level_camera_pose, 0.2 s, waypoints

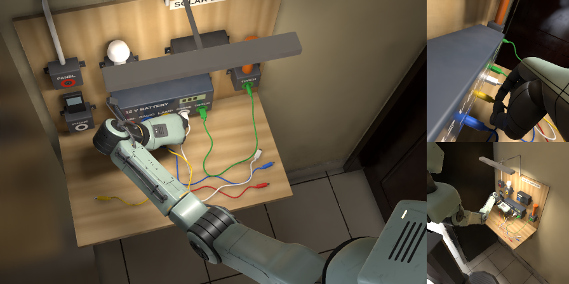R -28 1415 707, 9 95 31, 96 -16 22, 0, tips 22 47 128, 25 64 131, 8 53 78, -13 50 70. Base. Camera 2405, 6 90 43, 100 -7 0
R493854427509595531596484522000t500500500i500500500m500500500r500500500 B500500500

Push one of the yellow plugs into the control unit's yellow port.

R493854427509595531596484521002t501493501i499509500m500499506r500499507
